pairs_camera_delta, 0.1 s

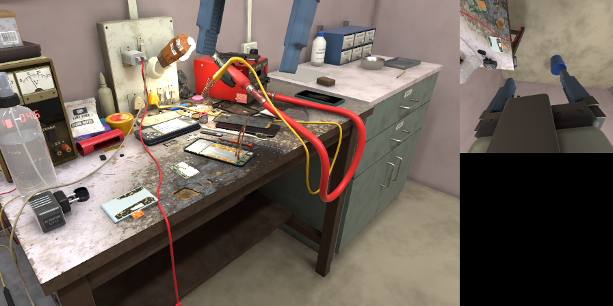R 18 -112 356, -20 93 30, 86 31 -40, 94. Camera 357, -1 -88 -48

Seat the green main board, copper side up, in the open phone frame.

noop
